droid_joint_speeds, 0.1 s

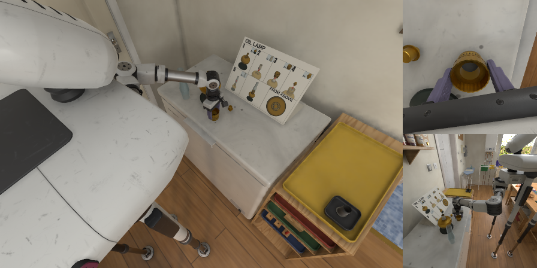R joints -68 98 105 117 89 73 -138, 663 92 35, 0 0 -100, -100 -2 0, 59. Torso joints 688. Base. Camera 131 -335 818, 40 42 -82, 62 -78 -9

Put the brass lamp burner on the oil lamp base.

[-0.07, 0.20, -0.26, 0.07, -0.28, 0.14, 0.04, 0.57, 0.001, 0.000, 0.000, 0.00]
